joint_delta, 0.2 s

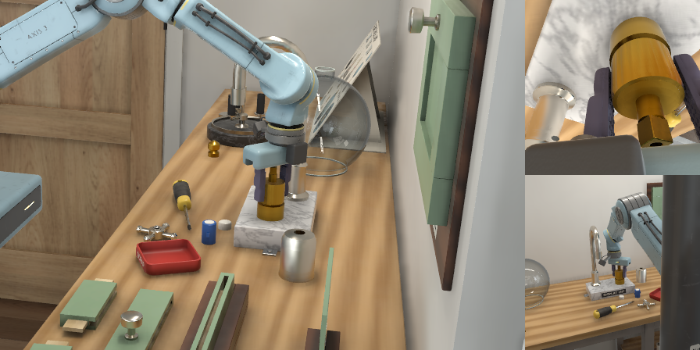R joints -11 50 -15 72 -5 70 18, 688 35 927, 0 1 -100, -68 -73 0, 44. Torso joints 509. Base. Camera 791 -1356 1415, -9 94 -32, 99 12 6

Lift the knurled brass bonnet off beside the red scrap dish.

R501499501502499499497493 B500500500
